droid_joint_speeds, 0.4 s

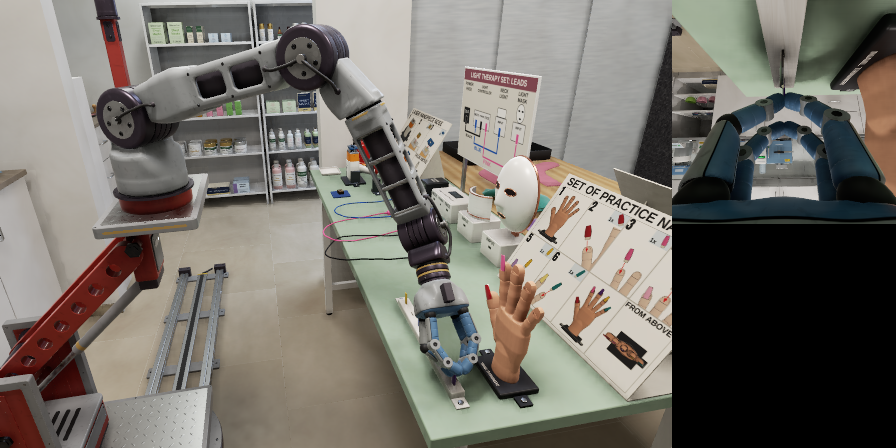R joints 30 69 83 -90 40 51, 725 -493 58, -1 -73 -68, 100 -2 0, 0, tips 18 -5 145, 18 6 146, -18 4 146, -18 -4 146. Torso joints 552. Base. Camera 427 -1014 577, 17 90 -40, 98 -20 -3

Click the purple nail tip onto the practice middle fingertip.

[0.00, -0.21, 0.12, 0.12, 0.00, -0.15, 1.00, 0.000, 0.000, 0.003, 0.000, 0.000, 0.000, 0.000, 0.000, 0.000, 0.000, 0.000, 0.000, 0.000, 0.000, 0.000, 0.000]
